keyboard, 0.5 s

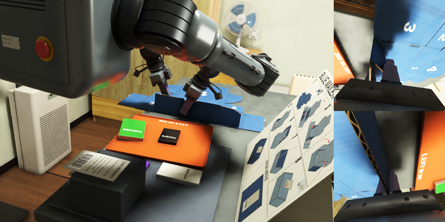R 103 444 1083, -36 93 12, -32 0 -95, 7. L 31 412 1153, 38 92 9, 25 -19 95, 0. Base. Camera 1403, 3 38 92, 100 -7 0

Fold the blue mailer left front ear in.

R> x7 L> a3 w2
